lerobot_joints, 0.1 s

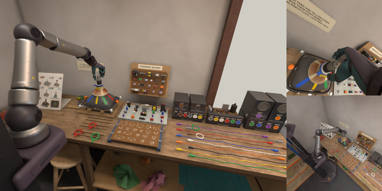R joints -20 37 -29 81 13 29 8, 691 -3 278, 2 0 -100, 97 -26 2, 59, tips 15 10 124, 24 83 125, 6 84 125, -10 41 63, -21 39 58. Torso joints 684. Base. Camera -330 -552 708, 87 16 -46, 20 -98 3
{"j1.pos": -20.3, "j2.pos": 36.6, "j3.pos": -28.9, "j4.pos": 81.0, "j5.pos": 13.3, "j6.pos": 29.2, "j7.pos": 7.6, "grip.pos": 61, "thumb_x.pos": 14.6, "thumb_y.pos": 10.0, "thumb_z.pos": 124.3, "index_x.pos": 23.9, "index_y.pos": 83.4, "index_z.pos": 125.2, "middle_x.pos": 6.3, "middle_y.pos": 83.9, "middle_z.pos": 125.5, "ring_x.pos": -10.2, "ring_y.pos": 40.7, "ring_z.pos": 63.2, "little_x.pos": -21.3, "little_y.pos": 38.8, "little_z.pos": 58.3, "t1.pos": 684.1, "forward.pos": 0.0, "left.pos": 0.0, "turn_left.pos": 0.0}

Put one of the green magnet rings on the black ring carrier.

{"j1.pos": -20.4, "j2.pos": 36.0, "j3.pos": -29.2, "j4.pos": 80.3, "j5.pos": 13.0, "j6.pos": 30.5, "j7.pos": 7.7, "grip.pos": 61, "thumb_x.pos": 14.6, "thumb_y.pos": 9.3, "thumb_z.pos": 124.3, "index_x.pos": 23.9, "index_y.pos": 83.9, "index_z.pos": 125.3, "middle_x.pos": 6.3, "middle_y.pos": 82.9, "middle_z.pos": 125.5, "ring_x.pos": -10.2, "ring_y.pos": 40.7, "ring_z.pos": 65.2, "little_x.pos": -20.9, "little_y.pos": 38.8, "little_z.pos": 58.9, "t1.pos": 684.1, "forward.pos": 0.1, "left.pos": 0.0, "turn_left.pos": 0.0}
